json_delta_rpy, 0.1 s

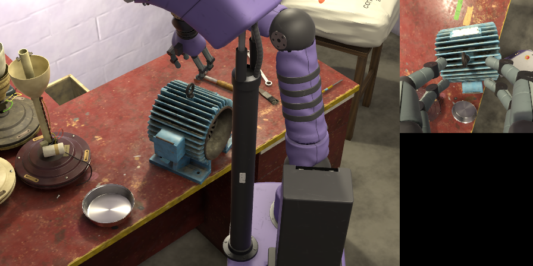R 385 316 360, 28 -2 -96, -51 -85 -13, 54, tips 18 -35 147, 18 35 147, -18 35 147, -18 -35 147. Camera -1092 128 1485, 73 8 -68, 10 -100 -2

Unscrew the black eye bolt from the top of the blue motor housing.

{"arm": {"position": {"x": 2.0, "y": 1.5, "z": -2.1}, "rotation": {"roll": 0.4, "pitch": 0.9, "yaw": 0.2}}}
